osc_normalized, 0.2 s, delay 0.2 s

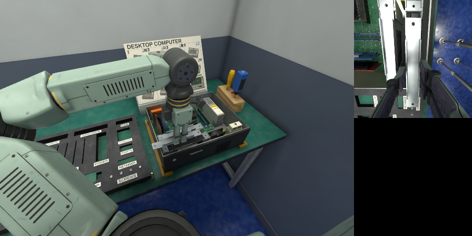R 523 -144 128, 0 1 -100, -100 -1 0, 25. Base. Camera 233 -30 512, 67 -26 -69, -36 -93 0

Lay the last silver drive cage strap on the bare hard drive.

[-0.006, -0.031, -0.028, 0.000, 0.000, 0.000, 0.84, 0.000, 0.000, 0.000]
